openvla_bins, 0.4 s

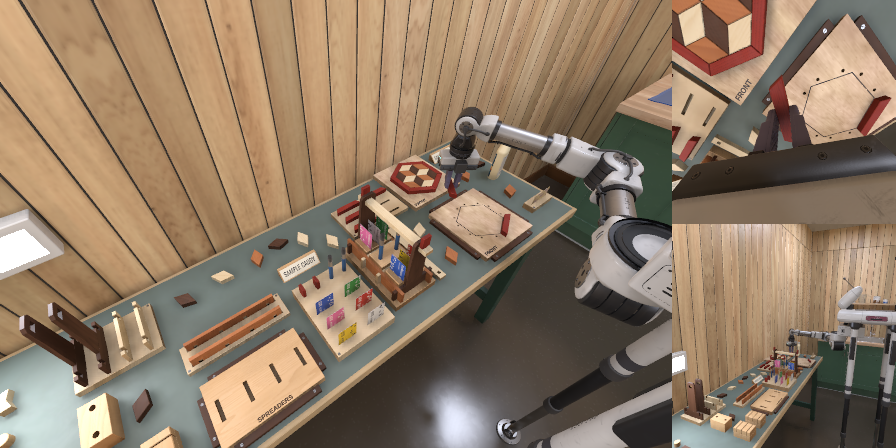R 380 -132 1062, 4 69 72, 100 0 -5, 17. Base. Camera 809, -4 -69 -72

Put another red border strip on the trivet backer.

203 140 126 125 74 71 23 128 128 128
